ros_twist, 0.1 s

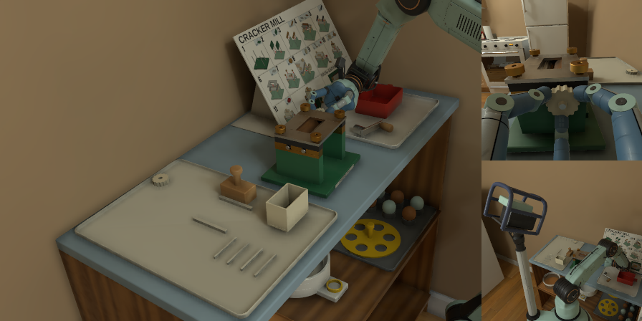R 454 -171 100, 33 94 -3, 79 -29 -54, 30, tips 0 -22 146, 20 12 146, -21 12 146. Base. Camera 303 1030 713, 25 -82 -52, -97 -24 -9

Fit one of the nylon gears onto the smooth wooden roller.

twist: {linear: {x: 0.011, y: 0.023, z: -0.002}, angular: {x: 0.00, y: 0.00, z: 0.00}}
gripper: {position: 0.015}
thumb: {thumb_x: 0.000, thumb_y: 0.000, thumb_z: 0.000}
index: {index_x: 0.000, index_y: 0.000, index_z: 0.000}
middle: {middle_x: 0.000, middle_y: 0.000, middle_z: 0.000}
cmd_vel: {linear: {x: 0.000, y: 0.000}, angular: {z: 0.00}}
